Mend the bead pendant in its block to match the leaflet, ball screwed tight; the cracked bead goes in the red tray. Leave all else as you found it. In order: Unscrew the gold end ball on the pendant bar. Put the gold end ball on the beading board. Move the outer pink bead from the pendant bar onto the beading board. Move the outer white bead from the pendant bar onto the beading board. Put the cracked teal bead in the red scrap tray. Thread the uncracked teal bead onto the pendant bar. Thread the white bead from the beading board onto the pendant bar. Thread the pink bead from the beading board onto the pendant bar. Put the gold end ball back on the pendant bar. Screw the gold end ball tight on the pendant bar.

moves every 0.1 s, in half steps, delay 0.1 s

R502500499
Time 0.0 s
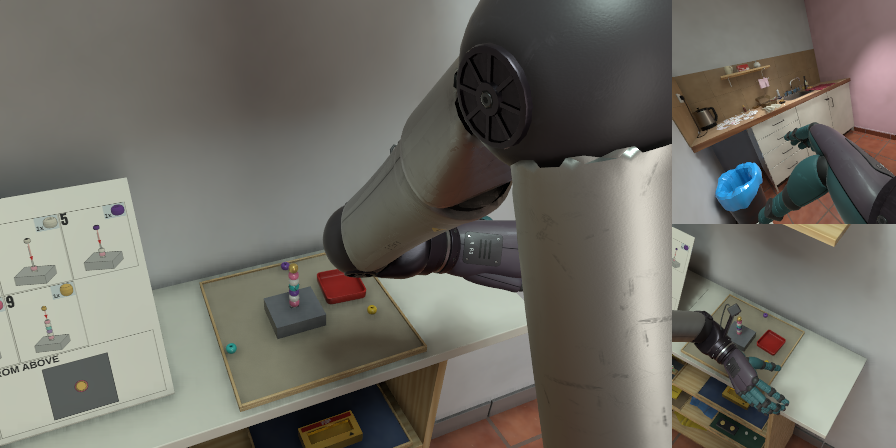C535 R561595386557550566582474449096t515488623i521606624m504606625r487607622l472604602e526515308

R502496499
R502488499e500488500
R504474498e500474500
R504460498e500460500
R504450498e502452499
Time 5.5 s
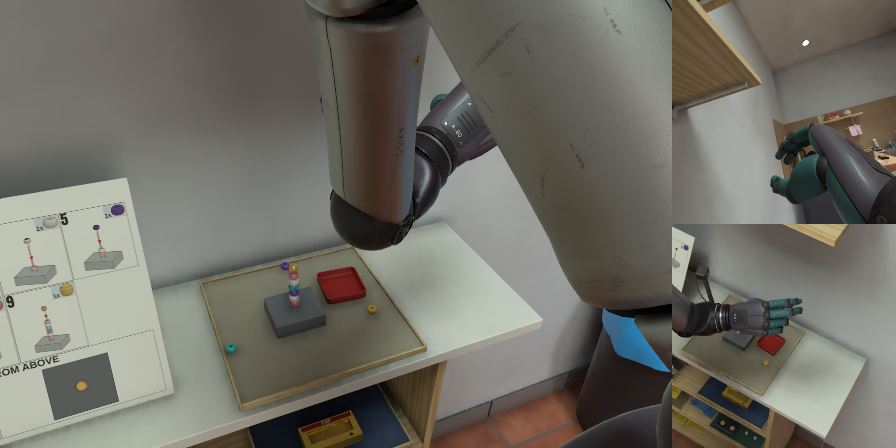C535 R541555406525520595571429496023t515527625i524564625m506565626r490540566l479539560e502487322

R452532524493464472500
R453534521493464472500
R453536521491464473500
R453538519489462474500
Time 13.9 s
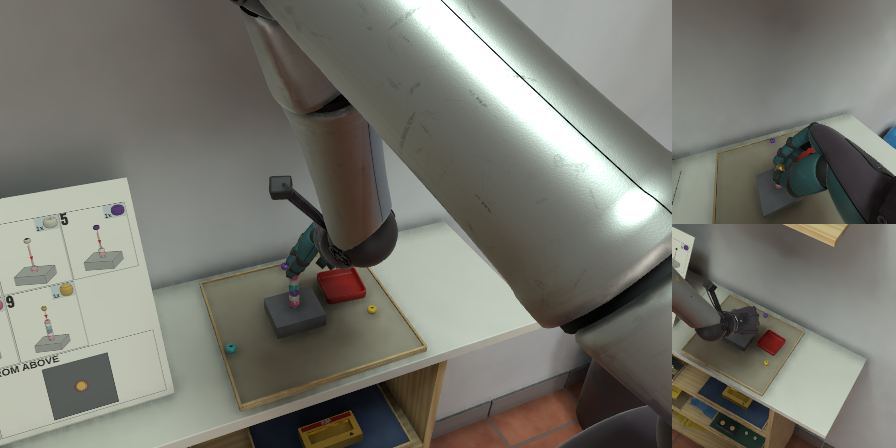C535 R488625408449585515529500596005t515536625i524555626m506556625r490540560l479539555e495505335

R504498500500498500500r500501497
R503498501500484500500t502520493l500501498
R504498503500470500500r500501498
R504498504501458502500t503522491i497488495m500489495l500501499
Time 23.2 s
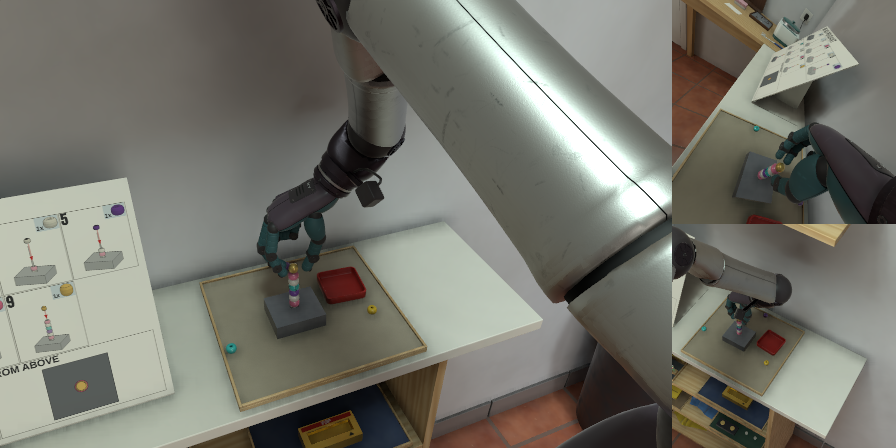C535 R488625409500600500400500495021t515529625i524565625m506565625r490541565l478539559e509514352

R502498495502636499500
R503498496502636499500
R502500495500636500500
R502500495499634498500
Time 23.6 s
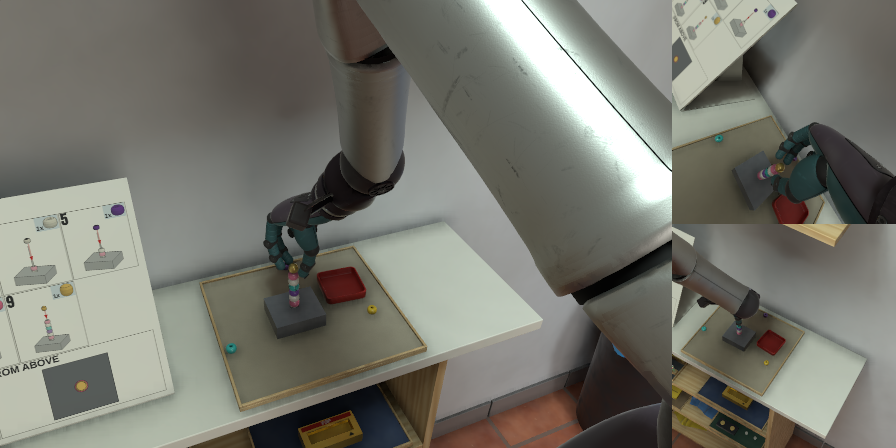C535 R488625408499600500428499569021t515529625i524565625m506565625r490540566l479540559e505502343

R498500496499634498500
R496498497499634498500
R496500497502634499500e413542425
R495498498502634499500
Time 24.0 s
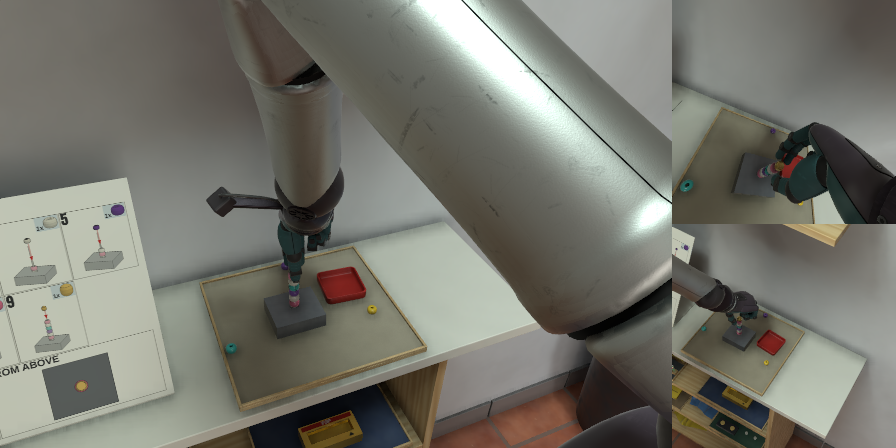C535 R488625408499600499501501600021t515529625i524565625m506565625r490540566l479540559e493502330

R497498499502632499500t500506500i500496500m500495500
R496498502502622499500
R497500504499604498500t500506500i500495500m500495500
R497500504499566498500t500505500i500495500m500495500
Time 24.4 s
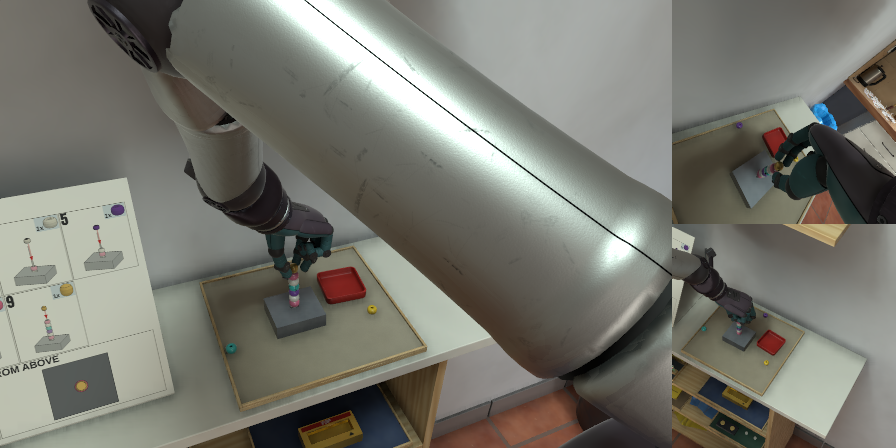C535 R488625408499600501570500571013t515533625i524562625m506561625r490540566l479540559e484510324

R499498503499532498500t500505500i500495500m500495500
Rt500502500i499500500m500495500
R502498499500502500500t501503499i499498499m500499499
Rt501508497i499496498m500498498r500500499l500500499
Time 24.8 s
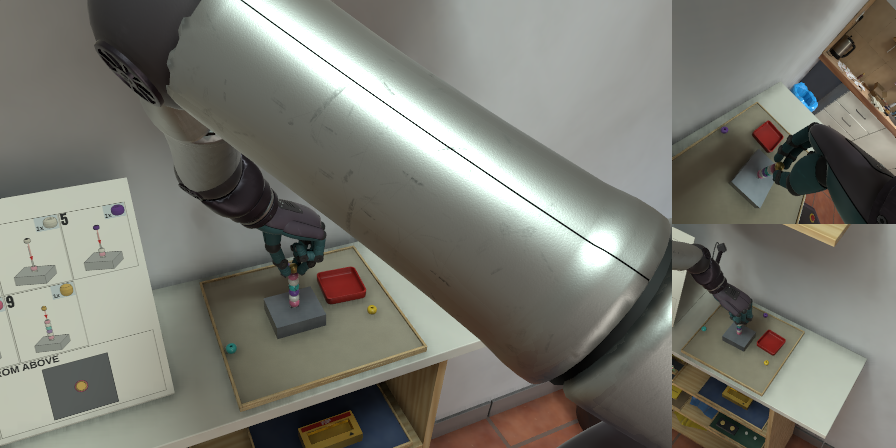C535 R487625408500600500584500554008t514536625i524560626m506557626r490540566l479540559e482515326

R503498501500494500500t501510497i499494499m500497498r500500497l500500497
R502498499500470500500t501509497m500496498l501500497
R502498499500438500500i499495498r500500497
R504498498501408502500i499495498r500500497l501501498
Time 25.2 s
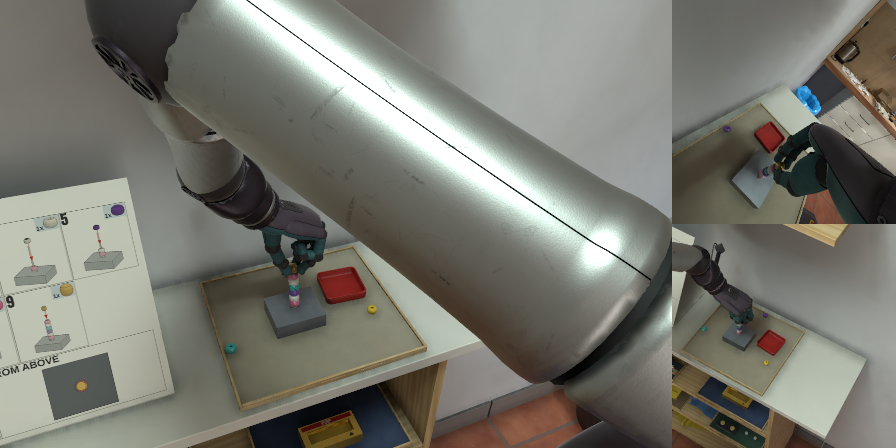C535 R487625408500600500578500562006t515537624i524559626m506557625r490540563l479540557e482514325

R504498498501386502500l500500498
R504498498501376502500t501510497i499495498m500496498r500500497l500500498
R504498498500372500500t501511496i499494498r500501497l500500498
R504498498501372502500t501512496m500495498l500501498e571460561
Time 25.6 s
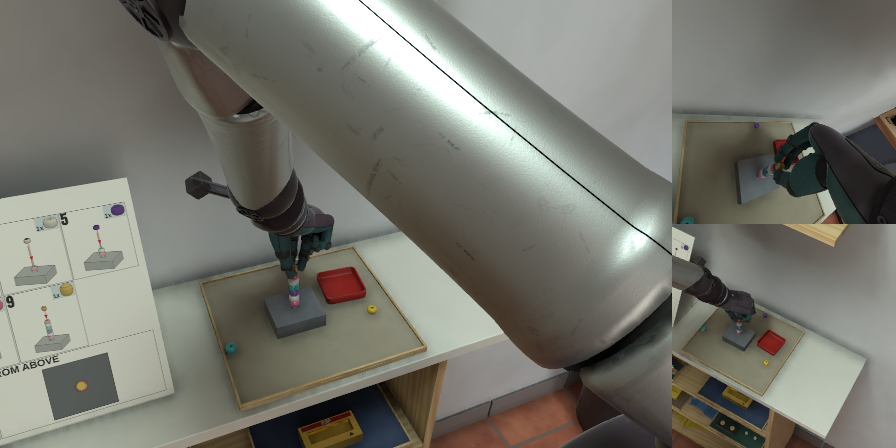C535 R488625408500600500523500597006t515537624i524558625m506557625r490540560l479540554e486506324

R504496500501374502500r500501498l500501498
R504498498501378502500r500501498l500501498e598478585
R503498501501382502500e595492582
R503498501499382503500
